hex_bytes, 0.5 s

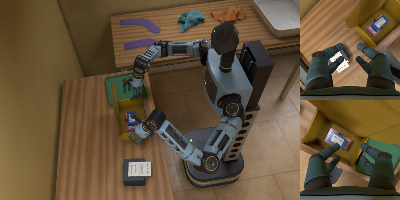R -171 1157 966, -35 92 -19, -61 -7 79, 47, tips 19 -31 131, 19 32 131, -19 35 131, -19 -34 132. L -123 1101 663, -45 87 21, 56 9 83, 30, tips 19 23 131, 19 -23 131, -19 -23 131, -19 23 131. Base. Camera 1346, -4 78 62, 100 5 0

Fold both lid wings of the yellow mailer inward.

82CC5F60E9F189A0E6C388008487F48007907E880078B7E880087C7E8ACF7649A765D7A2D3DBC2800800800800800800800800800800800800800800800
